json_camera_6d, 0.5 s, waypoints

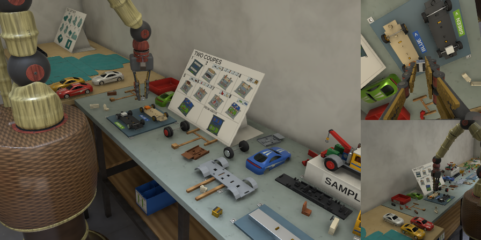R -165 -113 1402, -4 84 54, -97 9 -21, 19. Base. Camera 647, 1 -89 -46
{"arm": {"position": [-0.165, -0.113, 1.402], "rotation": [0.222, 0.535, -0.815, -0.974, 0.086, -0.208], "gripper": 0.019}, "base": [0.000, 0.000, 0.000]}

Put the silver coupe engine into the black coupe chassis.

{"arm": {"position": [-0.180, -0.036, 1.313], "rotation": [0.556, 0.462, -0.691, -0.828, 0.239, -0.507], "gripper": 0.000}, "base": [0.000, 0.000, 0.001]}
